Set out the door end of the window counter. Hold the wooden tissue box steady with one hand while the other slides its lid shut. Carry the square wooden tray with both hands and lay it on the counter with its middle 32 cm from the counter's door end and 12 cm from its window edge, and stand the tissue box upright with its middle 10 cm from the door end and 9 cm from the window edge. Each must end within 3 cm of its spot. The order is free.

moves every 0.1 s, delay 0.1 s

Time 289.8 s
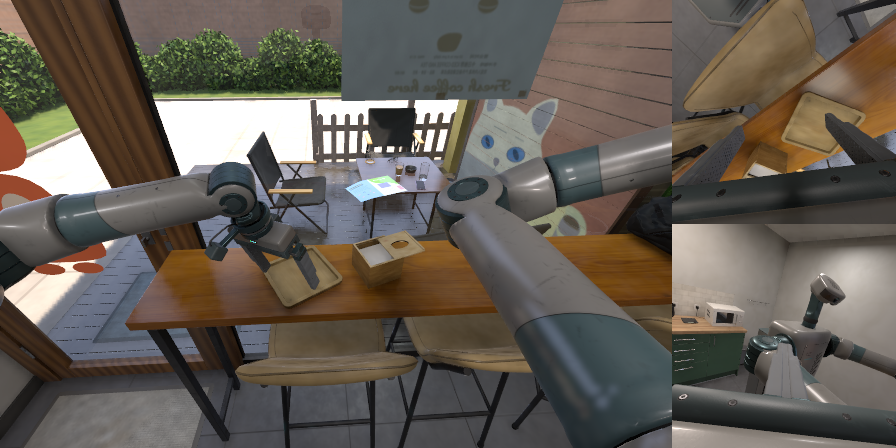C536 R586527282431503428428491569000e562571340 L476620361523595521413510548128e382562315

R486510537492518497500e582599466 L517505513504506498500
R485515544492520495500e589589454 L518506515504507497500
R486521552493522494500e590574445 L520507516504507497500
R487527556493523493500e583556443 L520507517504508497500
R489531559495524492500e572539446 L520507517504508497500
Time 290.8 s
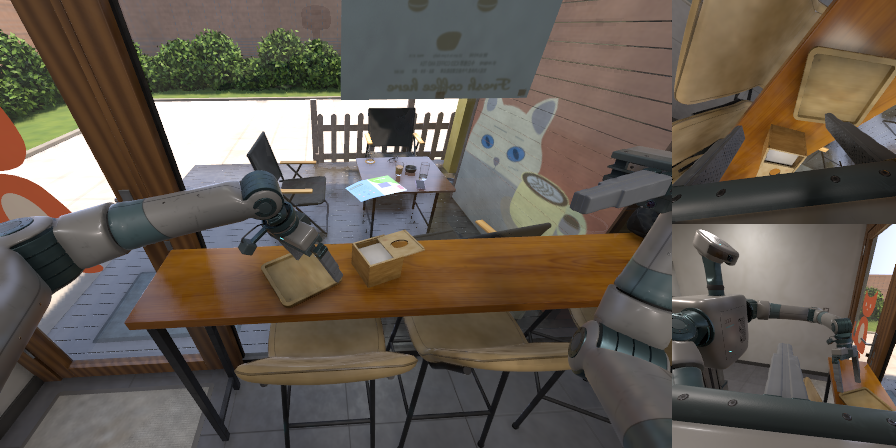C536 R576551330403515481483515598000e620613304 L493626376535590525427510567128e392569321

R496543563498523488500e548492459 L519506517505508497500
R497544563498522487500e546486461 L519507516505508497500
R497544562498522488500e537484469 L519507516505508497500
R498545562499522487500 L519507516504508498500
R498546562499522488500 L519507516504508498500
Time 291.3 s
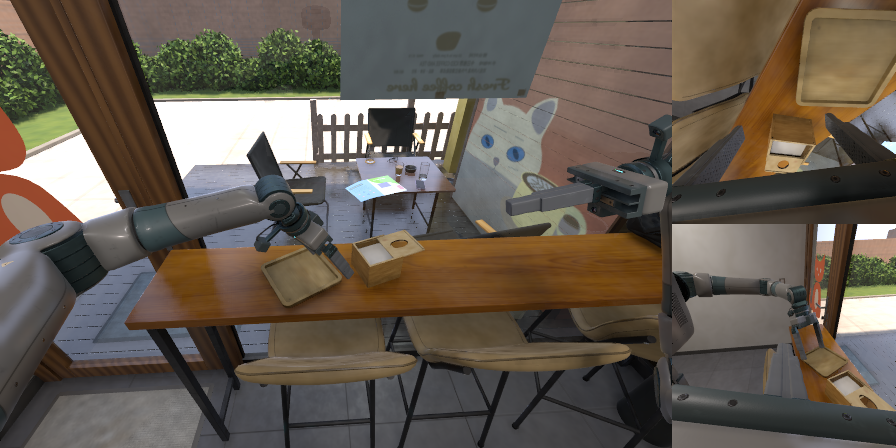C536 R575571356406532509516518597000e637609289 L501630384541587526436508576128e398573323

R499546562499522488500 L519506517504507497500
R499546561498522488500 L519507517505507497500
R499546559498522488500 L519507516505507497500
R499546558498522488500 L519507515505508497500
R500546558498523488500e486508511 L518506515504508497500
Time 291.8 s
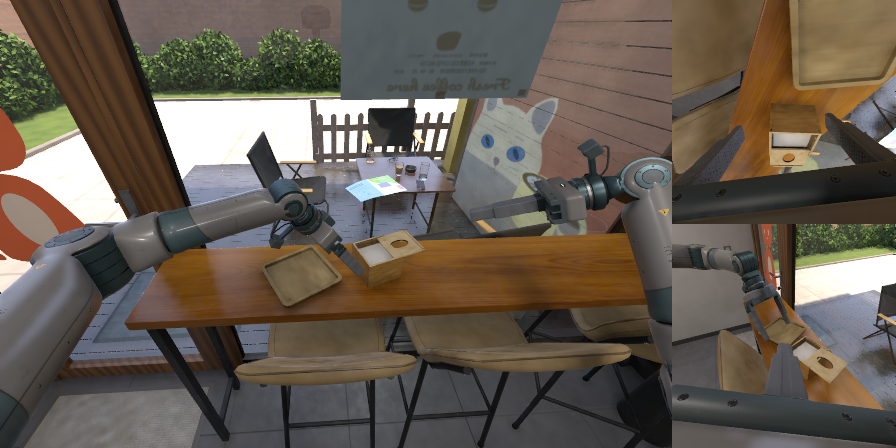C536 R575592381420549534546516587000e636610290 L509633391548584526445505583128e406577325

R500546558498523489500 L517506515504507497500
R499546557498523489500 L517506514504507498500
R500546556498522489500 L516506514504506498500
R499546555498522489500 L516505513504506498500
R500547555498523490500 L514504512504506498500
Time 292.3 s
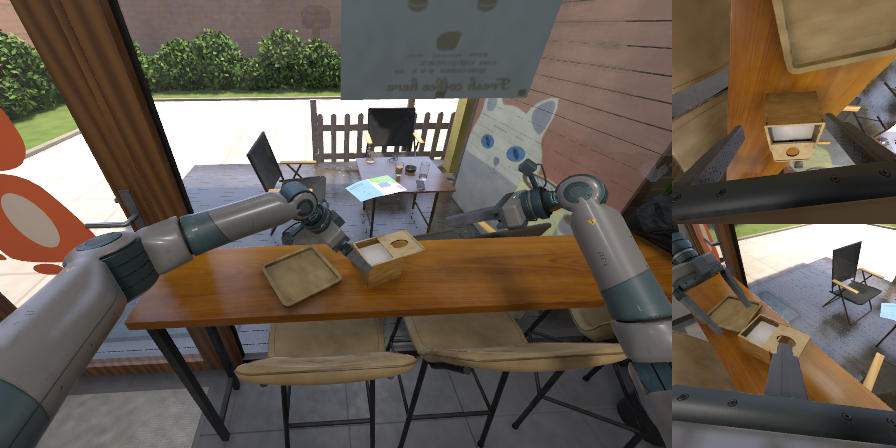C536 R575611402440561552570510570000e629613295 L516635397552582525453503588128e413581327

R499547554498523491500e467511523 L513504510503505498500
R500545551498523491500e464511524 L510503508503504498500
R499542547498521492500 L508502506502503498500
R499533538498518493500 L506502505502503499500
R498524529499514495500 L506501505502503499500
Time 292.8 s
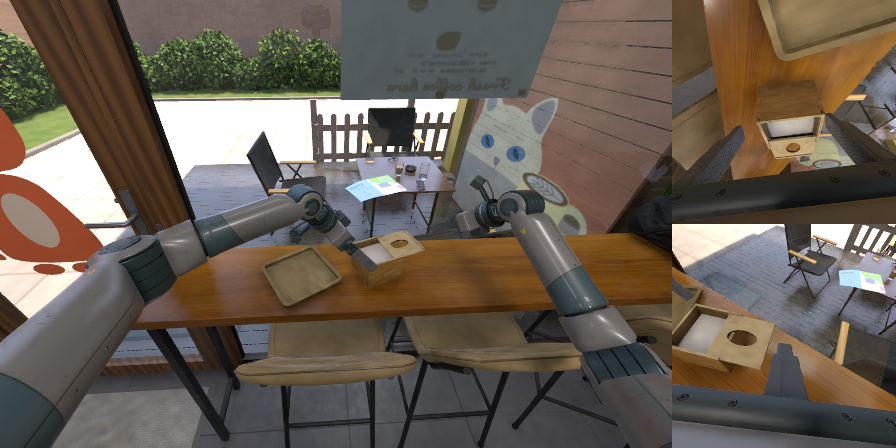C536 R576633423467570563589501545000e617617303 L521638401556579524459501591128e419583328

R498511517
hold
R499498502
R499497500500501500500
hold
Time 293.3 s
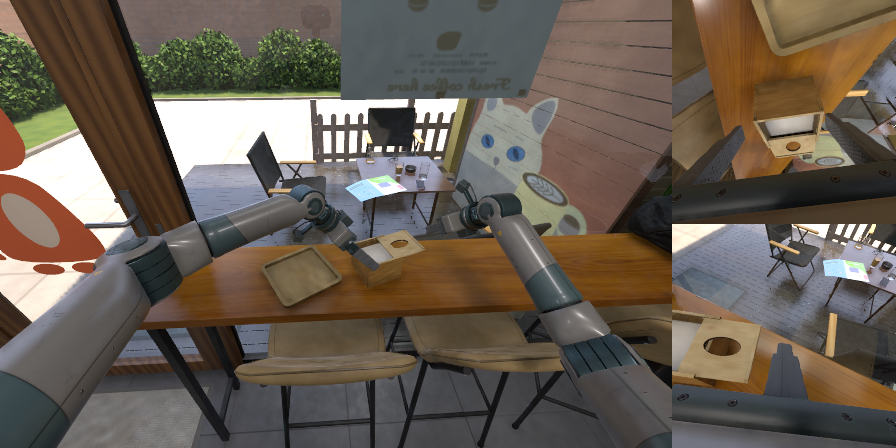C536 R576635427472571565592500540000e613618305 L522638402557579524461500592128e420584328

L499499499
hold
hold
R498496498 L499498497
hold
hold
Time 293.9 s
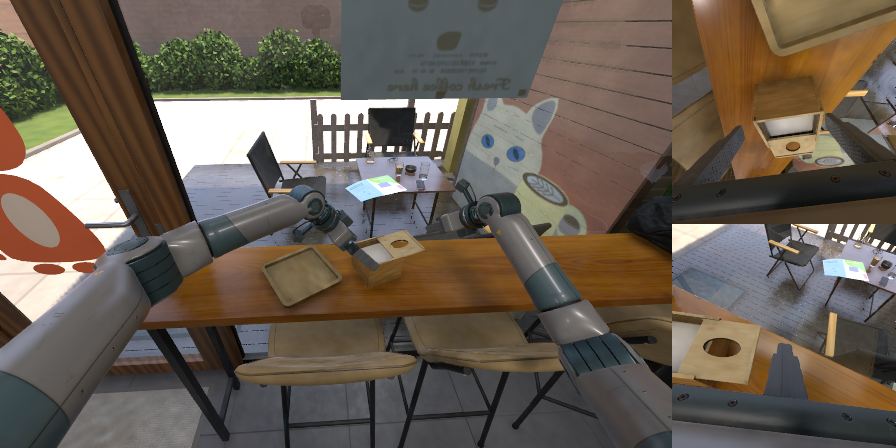C536 R576635427472571565592500540000e613617305 L522638402557579524460500592128e420584328

hold
hold
L504502505
L511507511
L518517514e535506504
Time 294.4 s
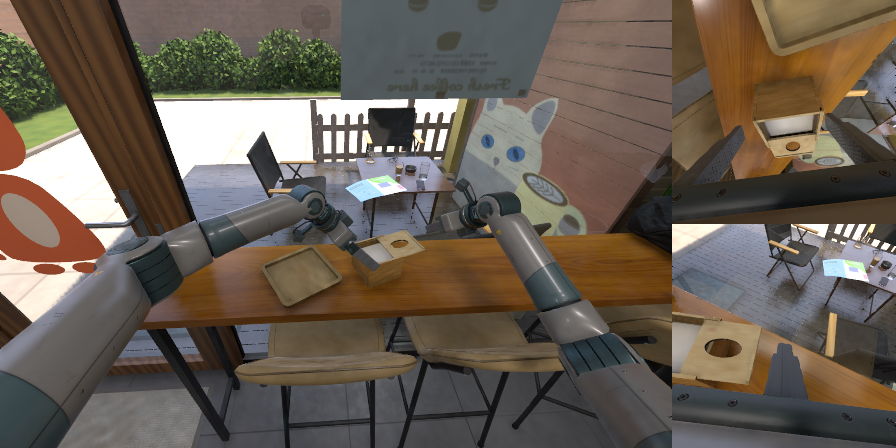C536 R576634427472571565592500540000e613617306 L523638404557579524461500592128e423584328

L522526513e540510503
L524533511e543514501
L524534509
L521530507
L516522505
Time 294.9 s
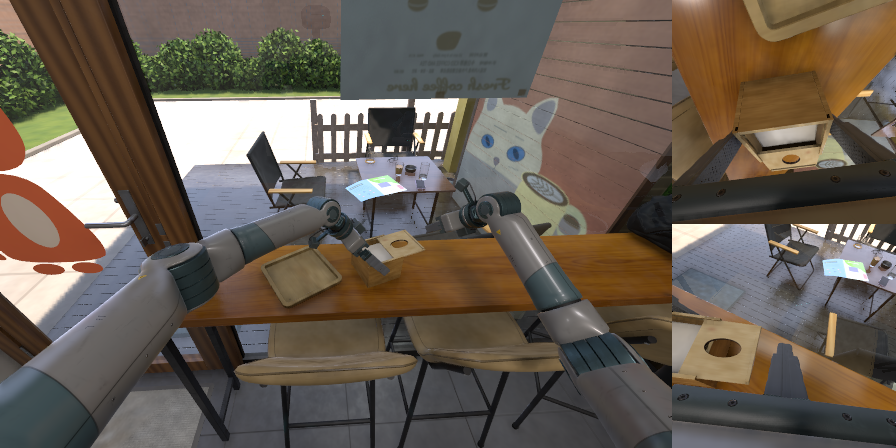C536 R575635427472571565592500540000e613617305 L533651409557579524461500592128e438589328

L509513502
hold
L500500500
L499499499500500500460
L499499498500500500460
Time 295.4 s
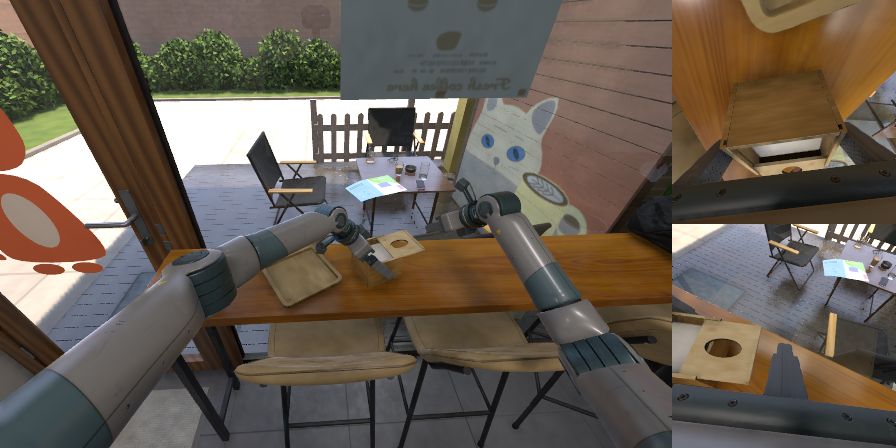C536 R575634427472571565592500540000e613617306 L536655410557579524461500592115e443591328

L499498498500500500460
L499498498500500500490
L499498498500500500490
L499498498500500500490
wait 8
R495508498
R490518498
R484526497
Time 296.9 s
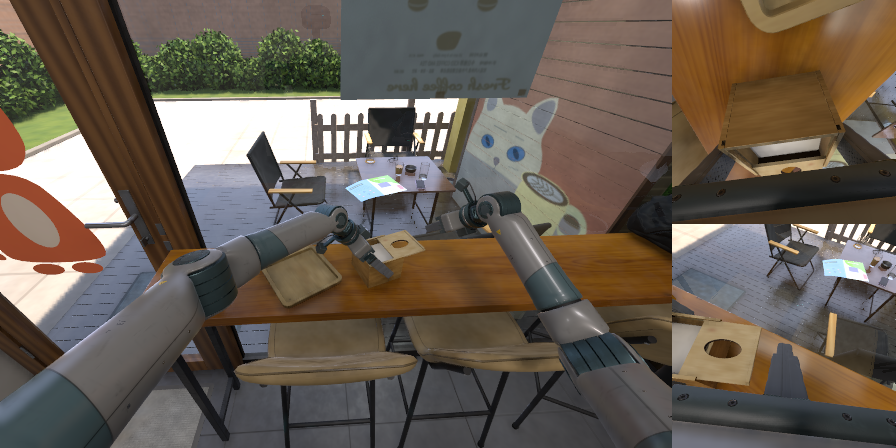C536 R575636427472571565592500540000e612619305 L536655410556579524461500592116e443591328

R480524495
R476517492 L498497498
R473508490
R470502487
R468500485
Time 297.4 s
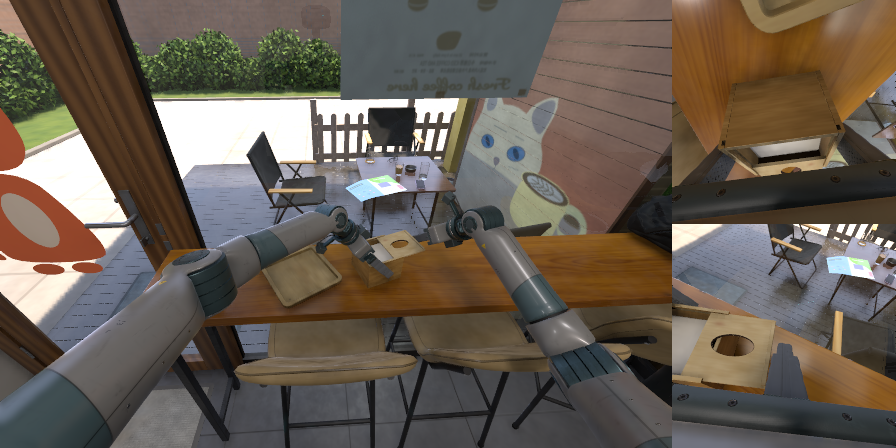C536 R566644425472571565592500540000e608624303 L536655410556579524461500592116e443591328

R463499483
R461499483e481512500
R464499484
R469499486
R474499488
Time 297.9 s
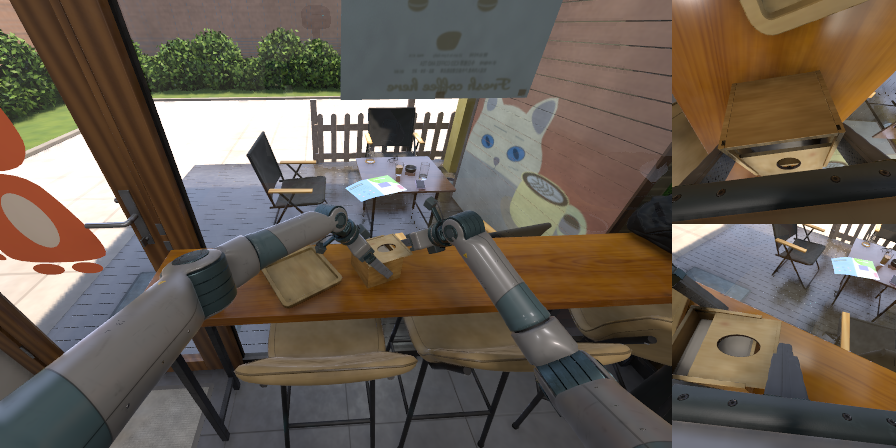C536 R552644418472571565592500539000e603628302 L535655410556579524461500592116e443591328

R479499490
R485499492
R491499495
hold
hold
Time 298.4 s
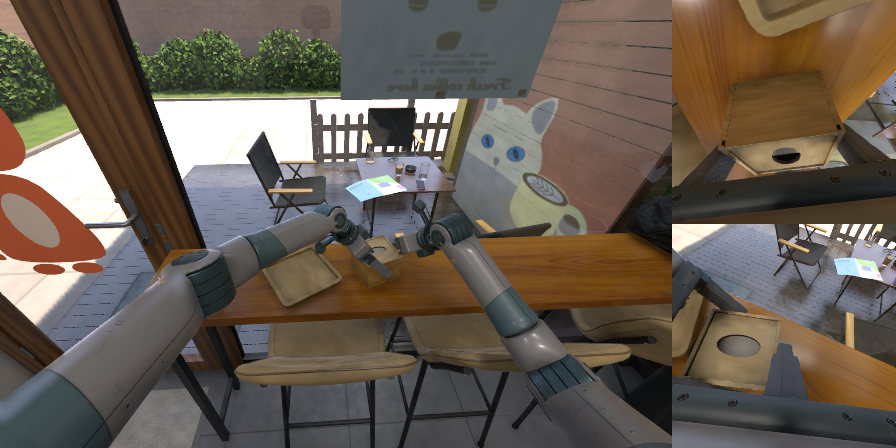C536 R547644416473571565592499539000e601630302 L535655410556579524461500592116e442591328

hold
R501499499
R506499501 L502496499
R510499503 L499487499
R513499505 L494475498
L481463499501498500500
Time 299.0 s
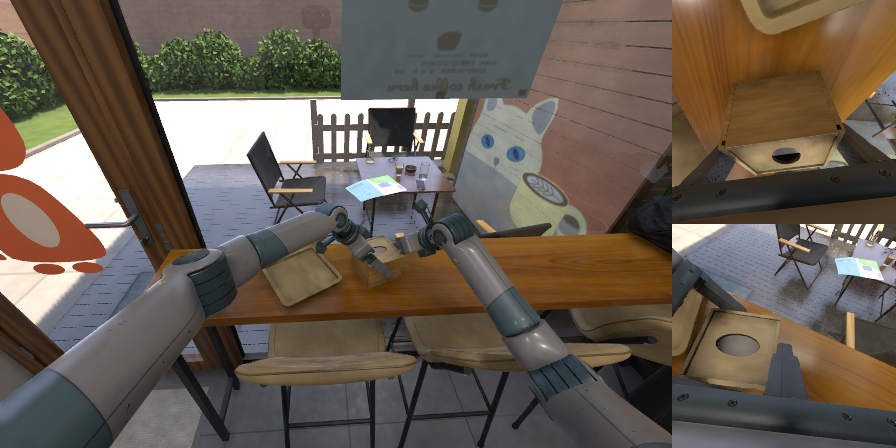C536 R550644417472571565592500540000e602629302 L535652410556579524460500592116e442589328

R504498501 L468458499500496499500
L450467500500491499500e450484501
L438479501500487499500e442489496
L430492501500485500500e441495492
L429496502500484500500e443498488
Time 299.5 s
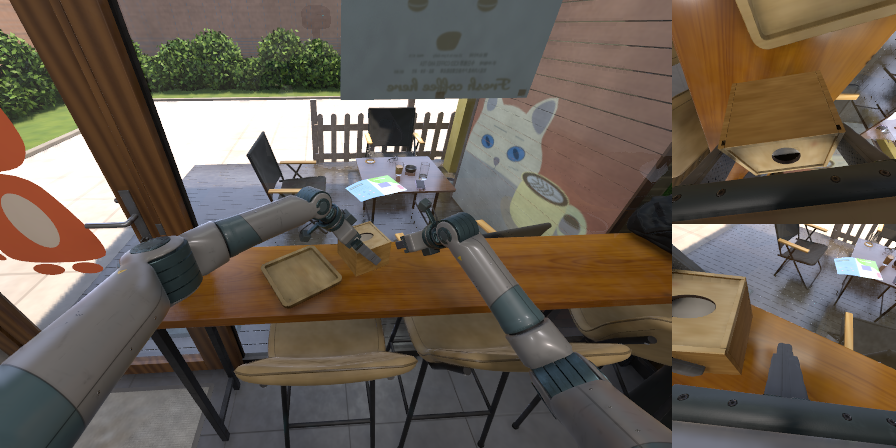C536 R551644418472571565592500540000e603628302 L519641411553579531450500587116e420583328

L428498502500484500500e446497486
L428498502500483500500
L428498501500483500500
L428499501499483500500
L428499501499483500500
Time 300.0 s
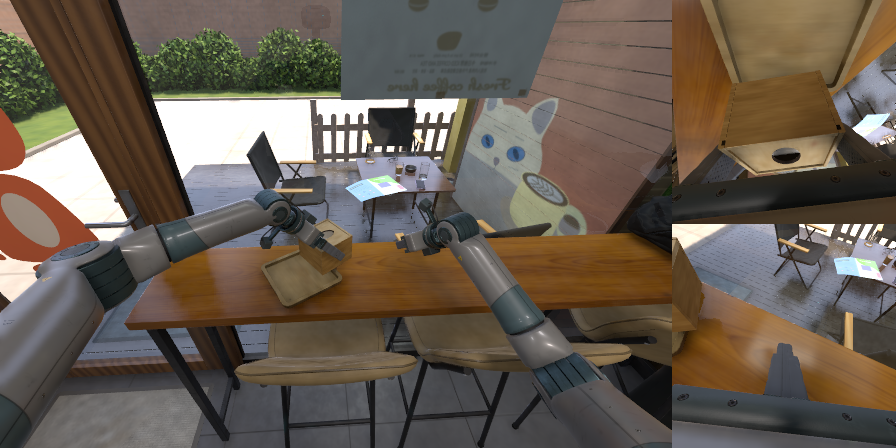C536 R552644418472571565592500540000e603628302 L489641412544579543431500572116e398582321

L427499502500484500500
L427498502500483500500e462497479
L427498501500483500500e464496479
L428498501500482500500e467496479
L428498501500482500500e470497479
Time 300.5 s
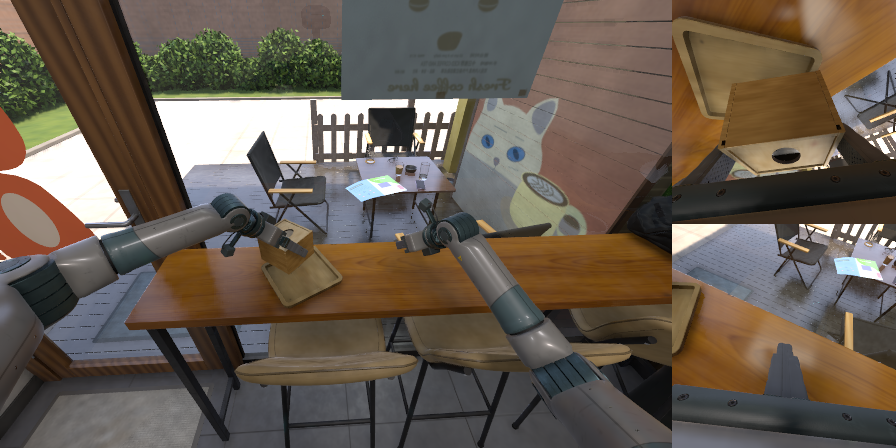C536 R552644418472571565592500540000e604628302 L459641413533579552415500553116e381581311

L428499501500482500500e473497480
L428498501500482500500
L427499501500482500500
L427498501500481500500
L427499501500481501500
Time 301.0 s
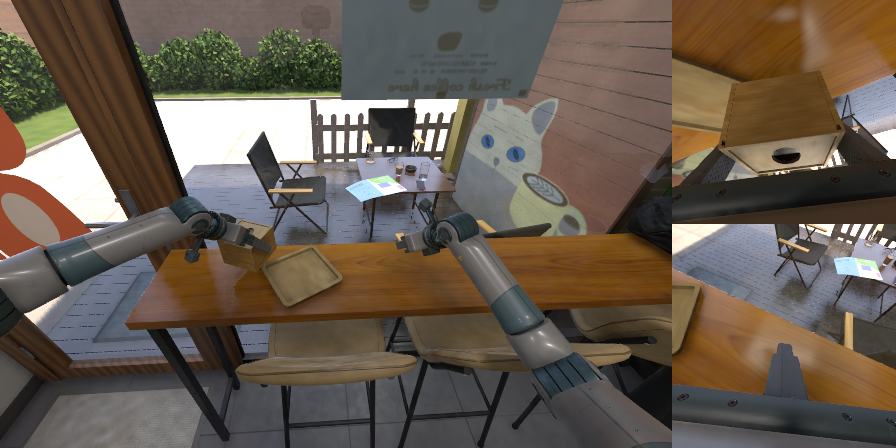C536 R552644418472571565592500540000e604628302 L426641414517579559404501527116e369580302

L428498500501481501500e483497484
L428498500501482501500e485496486
L428500500500482500500e487498486
L431508500500485500500e491501490
L437518499500488500500
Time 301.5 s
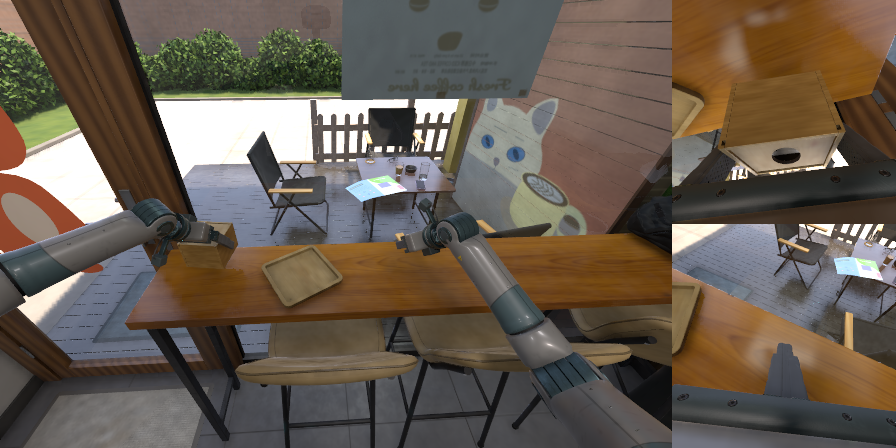C536 R552644418472571565592500540000e604628303 L395642415501579561400500501116e362579295

L450526499
L462528499
L478524499
L489521498
L498512498
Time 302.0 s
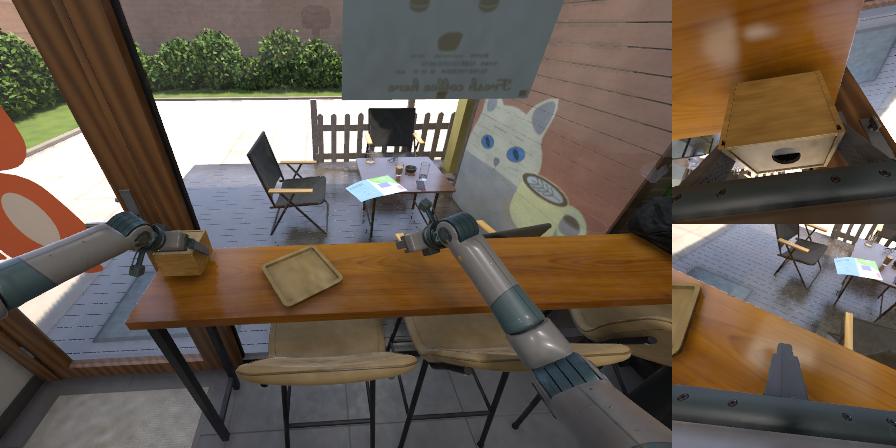C536 R552644418472571565592500540000e604628302 L380653415497579561400500495116e361584292

hold
hold
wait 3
R502499499 L502497499
L503497500
R503499498
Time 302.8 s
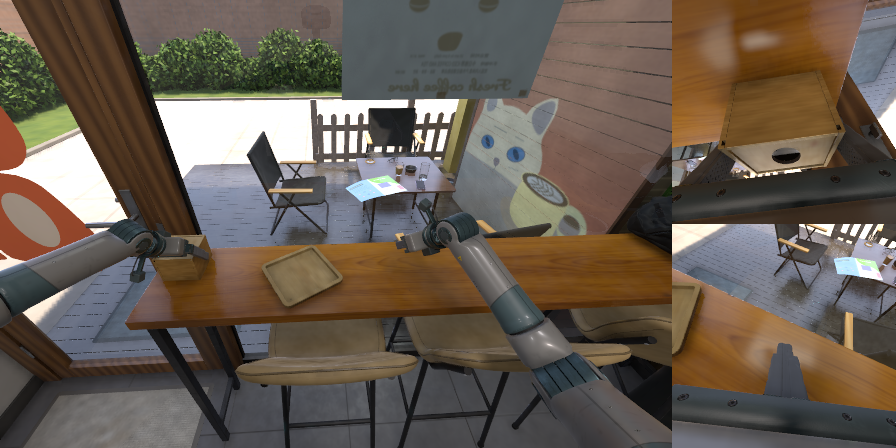C536 R552644418472571565592500540000e604628302 L380655415497579561400500495116e362584292

R502499498 L502498499
hold
hold
hold
R495500499500500500510 L501498499500500500512
R489500498499499499509 L501497498
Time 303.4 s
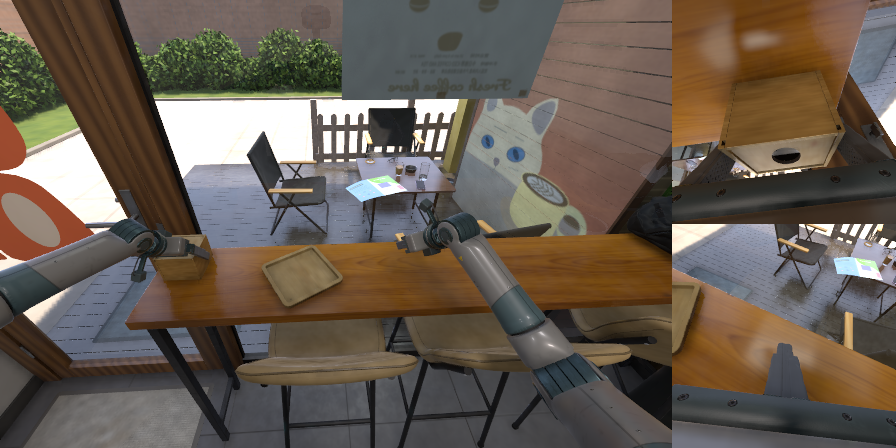C536 R552644418472571565592500540000e604628302 L380655415497579561400500495116e362585292

R483500498498499499500 L501488496
R479500497498498499507 L501478491
R474501497497498499500 L501463487
R470502496497497498513 L503452483e486477490
R467501496496497498500 L507445480499499500500
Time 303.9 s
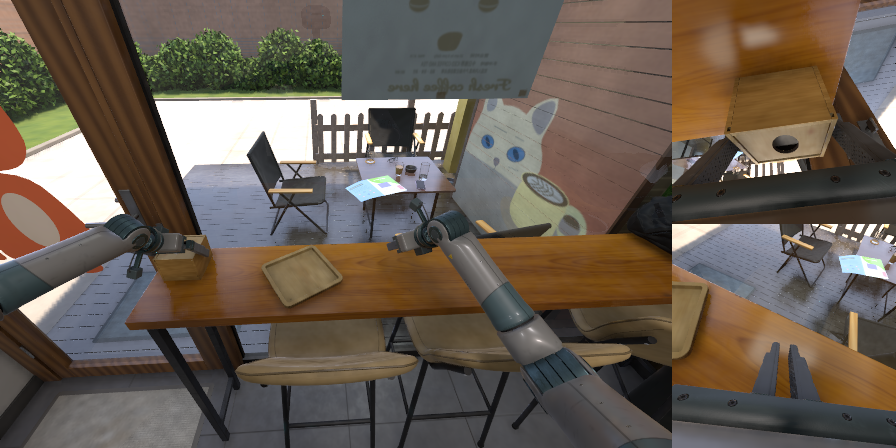C536 R544645418472573562591500542023e599628306 L380647413497579561400500495128e358580289

R466501497496497498507 L514446479498497499500
R465501497496497498500 L531462480494494498500
R464501497496497498507e470496515 L548480483491491497460
R464503497496497498500 L561494484488488497460
R464504497496497498506 L566499485488487496460
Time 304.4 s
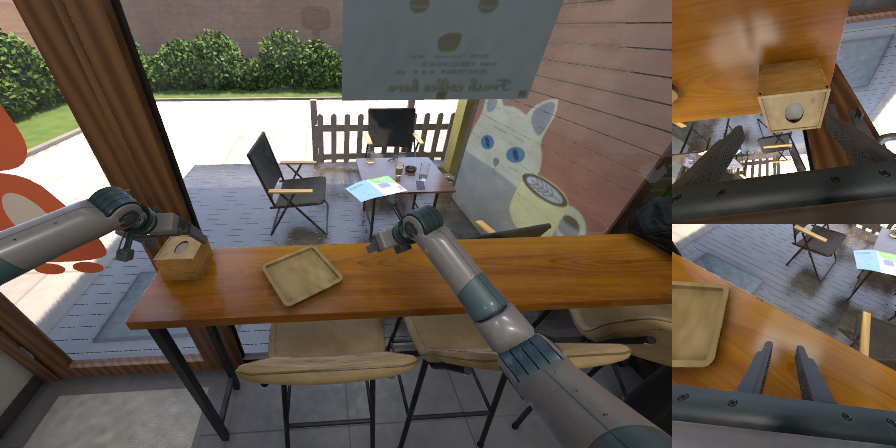C536 R528646417472578556589500546036e588626312 L394631405494584554401502486088e359573292

R464504497496497498500 L567501484487487496460e535498539
R464504496496497498500 L566500484488487496465e538496540
R464505495496497498500 L566501483488487496500
R464507495496497498500 L565504483488487496500
R465508496496497498500 L563513484488487497500
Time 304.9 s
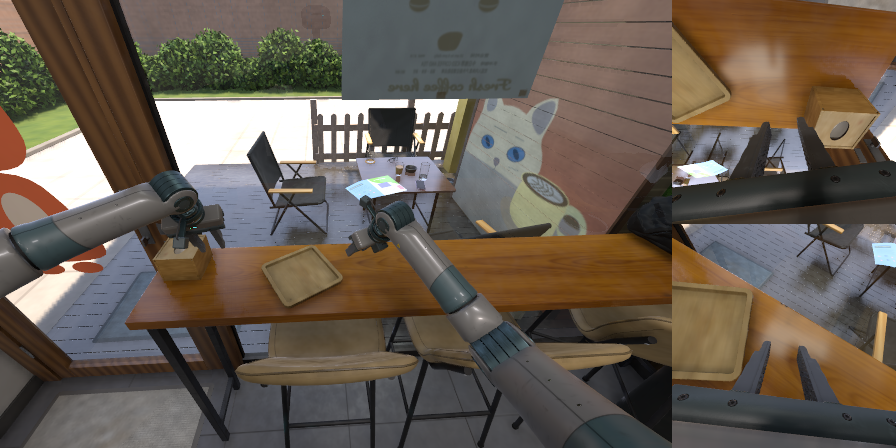C536 R514648416472582550587499549042e577624317 L418632399490591539405504468042e373572307

R467509496496497498500 L561522485488488497500
R469508497496497498500 L556534486489489497500
R472508497497498498500 L551540487490490497500e543520522
R475507497497498498500e483487510 L545542487492491497500
R479505497e488487510 L540539489493492497500
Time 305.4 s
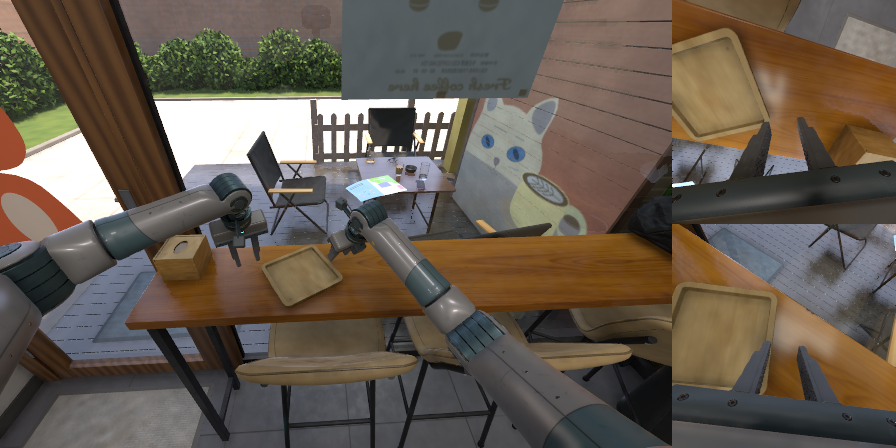C536 R500652415473585545585500553042e567621320 L441644394489597522412501452042e391579318

R484504497498499499500 L532531491495494498500
R487503497 L524523493496496499500
R492501498499499500500 L514513495498498499500
L507506497
L502501498
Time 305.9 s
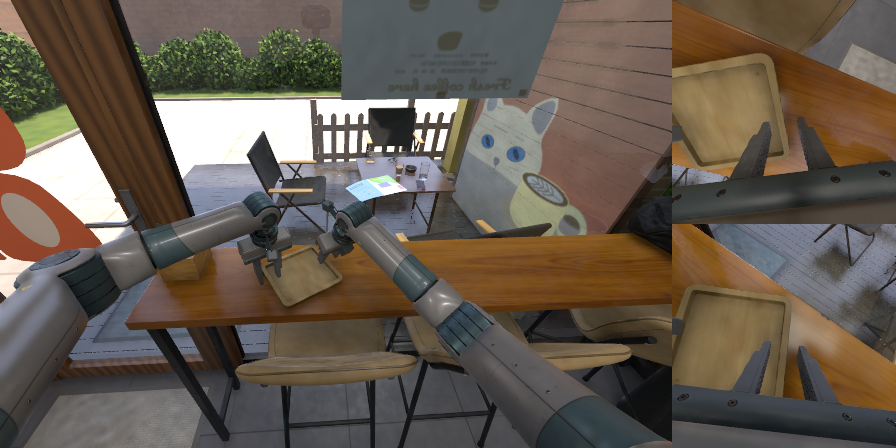C536 R494654414473587542584500554042e564618322 L453655391490598515416500446042e399585320

hold
L500498499500500500500
hold
R501502500 L500502500
R500508501 L501508500
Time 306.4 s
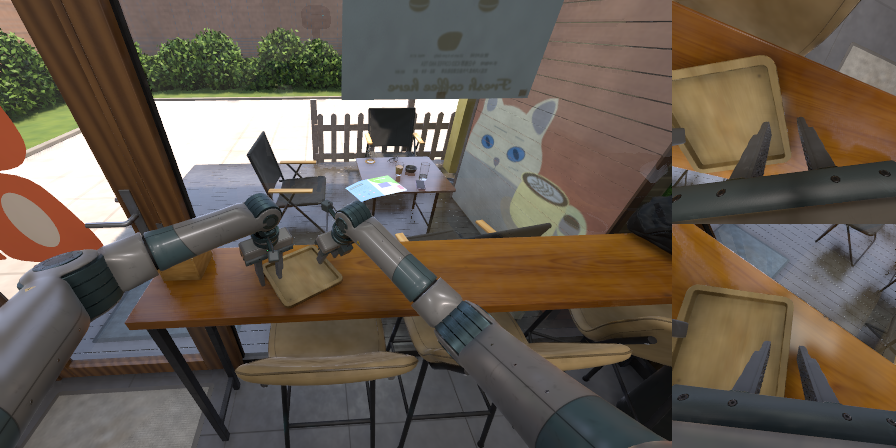C536 R493655414473587542584500554042e564618322 L453656391491598515416500446042e399585320

R499513502500499500500 L500513501500499500500
R499515503 L500514501
R500511502 L500511502
hold
hold
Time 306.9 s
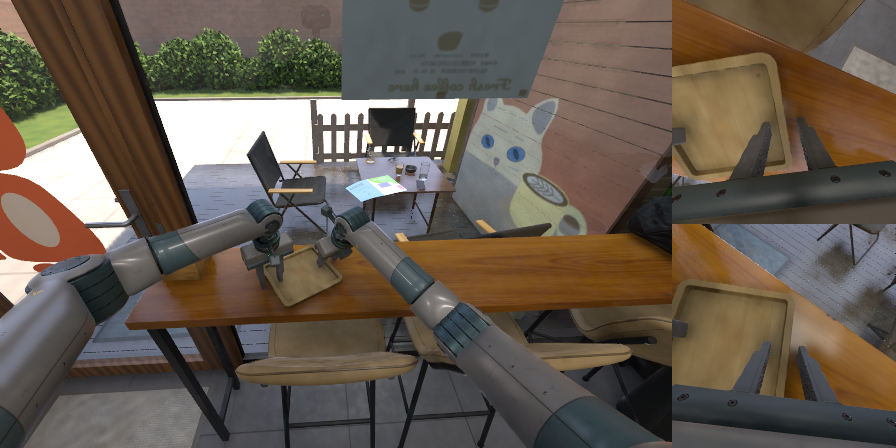C536 R493660415473587542584500555042e563619321 L453660392491599514416500445042e400587320

R501499499
R501499499500500500460 L500499498500500500460
R500499499500500500460 L500499498500500500460
R500499499500500500465 L500499499500500500473
hold
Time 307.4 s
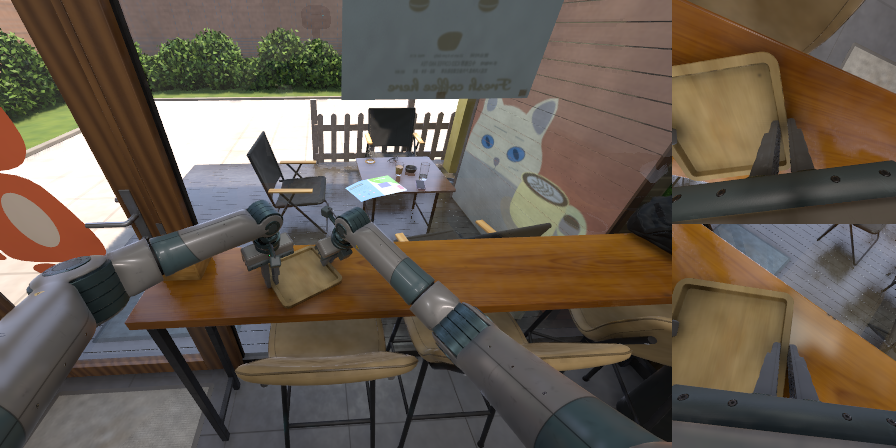C536 R493660416472587542584500555013e563619321 L453661392491599515417500445013e400588320

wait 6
L500500499
hold
hold
R498489499 L498490499
R495478499 L495480500
R490466499501501500500 L489468502500502501500
R485463498501503500500 L482464503500504501500
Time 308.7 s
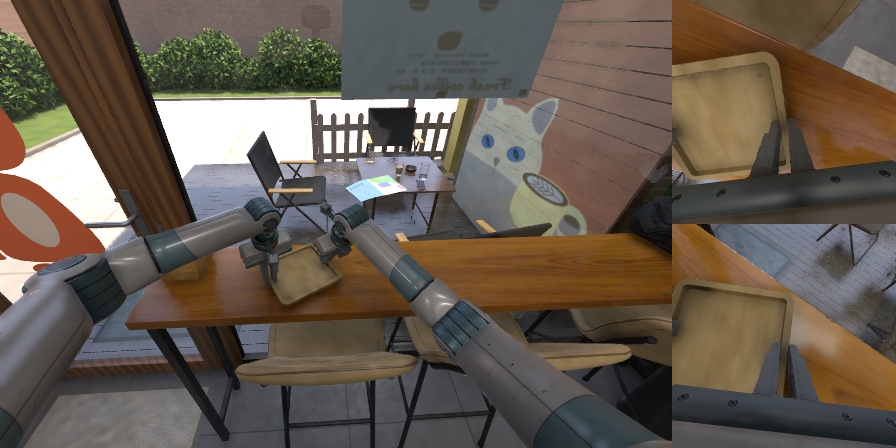C536 R491653415473587542584500554013e562617322 L450654393491598515416501446013e399585320

R480470496500507500500 L474471507500508501500
R477481494500511500500e481484509 L469482511500512500500e486485497
R475492492500514500500e481486508 L465492514500515500500
R474497492500515499500e482484508 L465497516500516501500
R474500491500514499500e479484508 L466499515500515501500
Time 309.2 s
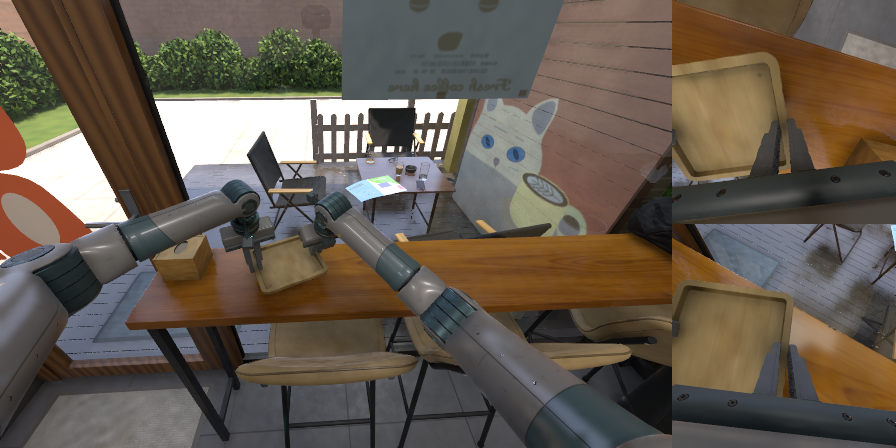C536 R482648414480587546592501540013e556612326 L439649397494599516409501459013e392580318

R474500491500514499500e477482507 L467499515500515501500
R474499491500514499500e474481506 L468498515501515501500
R473499491500514500500e471480506 L468498516501516501500
R473499490500514499500e469479505 L469499515501516501500
R472501491500513499500e467478504 L470500516501515501500
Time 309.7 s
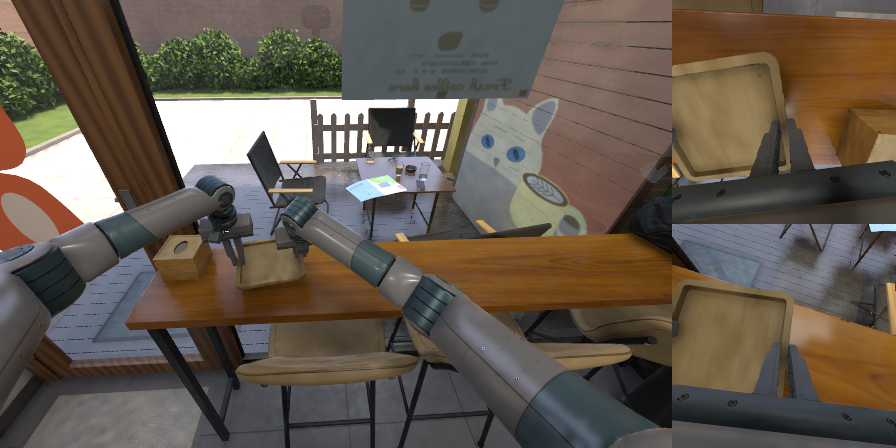C536 R470648410492587549599500517013e546605328 L423649405498599517402501483013e388578316

R473508492500512499500e466478503 L471507514501513501500
R474516493500510500500e467479502 L473515512501511501500
R480522495e473485500 L479522508501507501500
R487524497e479489500 L486524504
R494521499e487494499 L494522501
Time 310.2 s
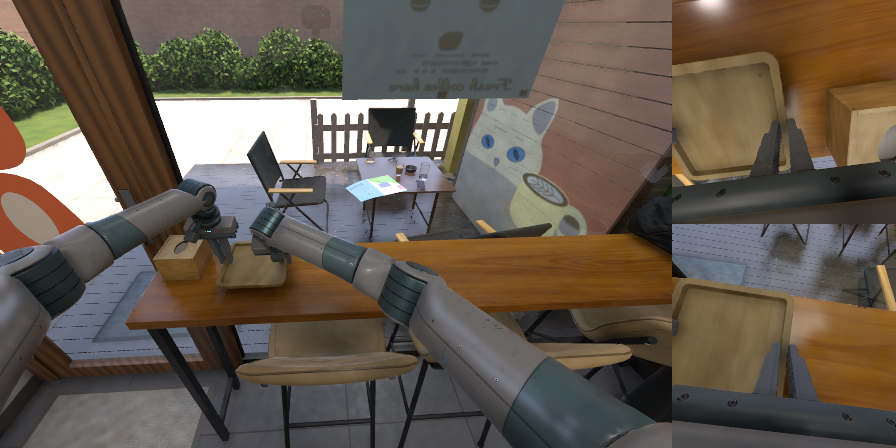C536 R461655409498587550600500505013e535598329 L414656409500599517400501495013e389580316

R499517498e491496500 L498517499
R501509498e494497500 L501510498501500502500
L501504498
hold
R501499498
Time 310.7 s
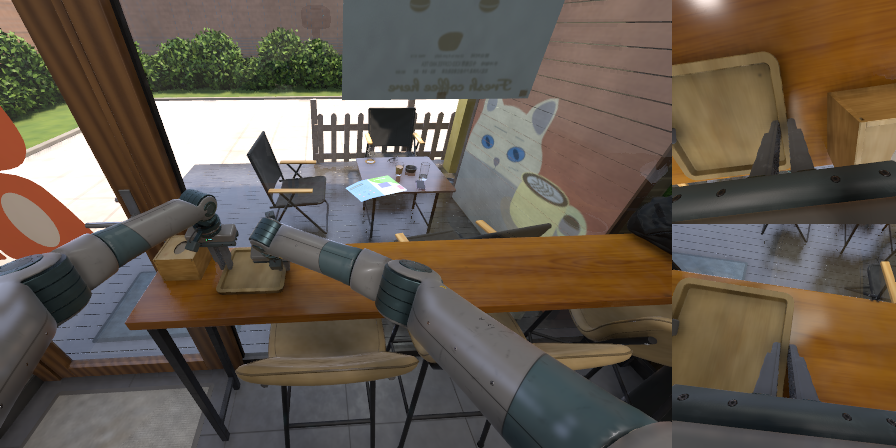C536 R460660409497587550600500506013e534597329 L413661410499598518400500495013e389583316

hold
hold
R501499498500501500525 L501500499500500500525
hold
hold
R502499499
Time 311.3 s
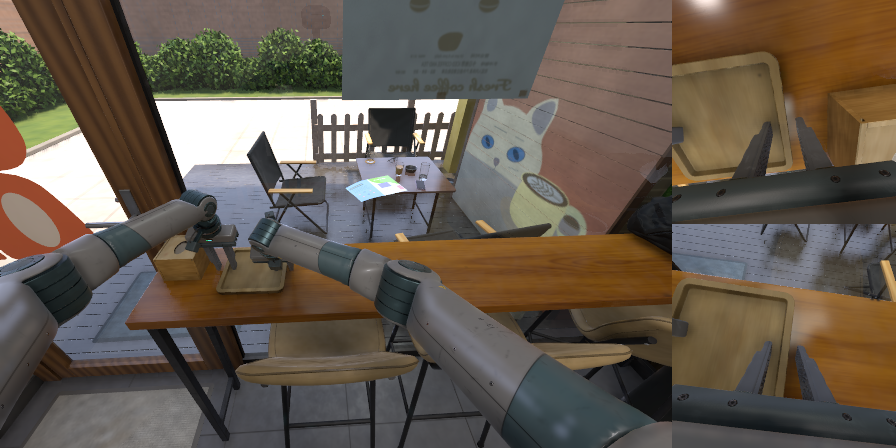C536 R460660409497587550600500505038e534597329 L413661410499598518400500495038e390583316

R502493497 L501493497
R502482494 L501483495
R502467490 L501469493
R502452485 L502456491
R502443481 L502447490
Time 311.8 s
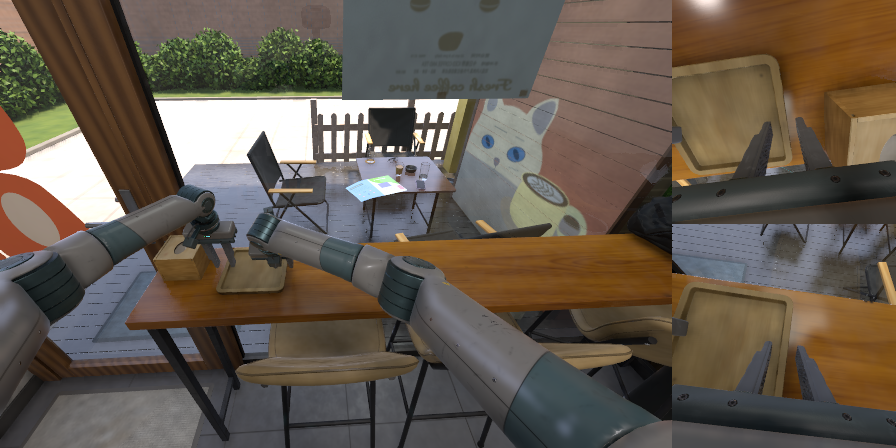C536 R460652406497586550600500505038e537594331 L413654408499598518400500495038e387580315

R503440478 L501445489
R502446479 L501451490
R502457484 L501461492
R502472489 L502474494
R502485494 Le502491503
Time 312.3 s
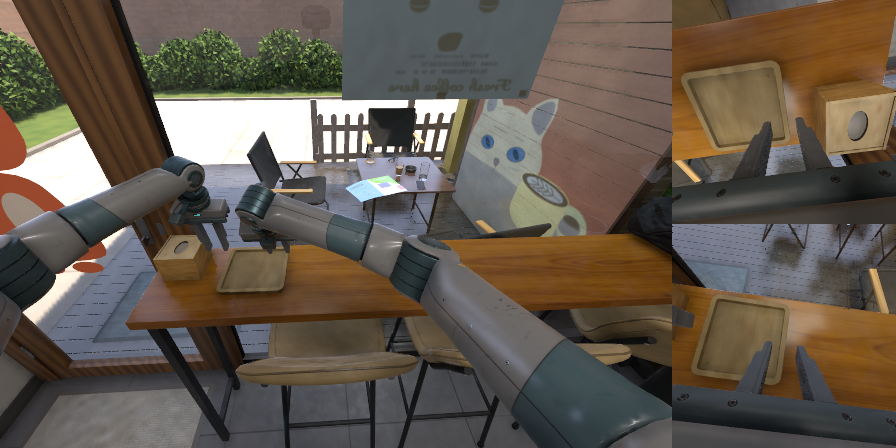C536 R460631399497586550600500505038e541586335 L413635405499598518400500495038e382572314

L501494498
hold
hold
hold
hold
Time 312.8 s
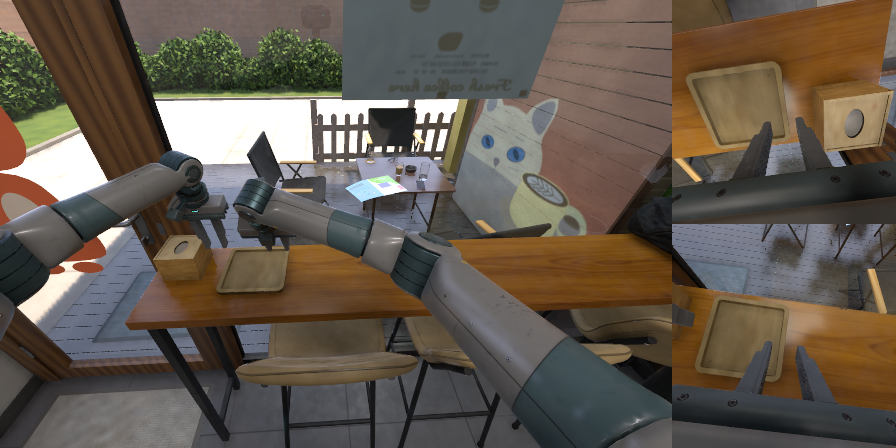C536 R461630399498587550600500505038e541586335 L413634405499598518400500495038e381570313

hold
L502499498
hold
hold
hold
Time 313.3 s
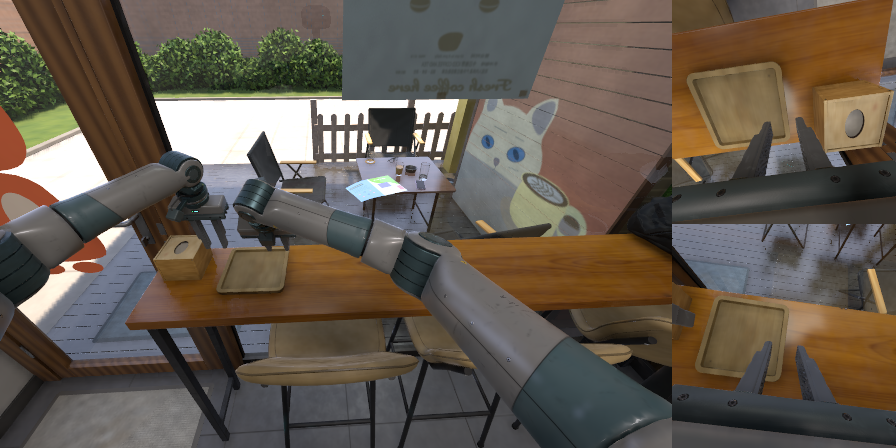C536 R461630399498587550600500505038e541586334 L413634405499598518400500495038e381570313

done
